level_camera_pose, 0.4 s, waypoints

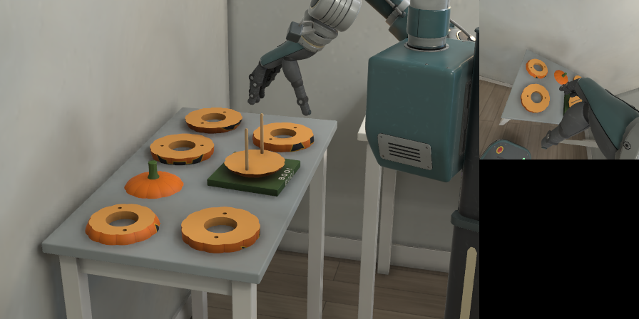R 66 516 1417, 0 100 0, -81 0 58, 96, tips 15 -12 123, 21 106 124, 4 106 125, -13 107 122, -28 104 102. Base. Camera 841, -1 41 91, 100 2 0
R516629604500600500419500558096t500500500i500500500m500500500r500500500l500500500 B500500500

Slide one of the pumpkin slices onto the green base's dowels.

R516629608500600500419500558090t500508501i500492501m500491500r500491500l500494503
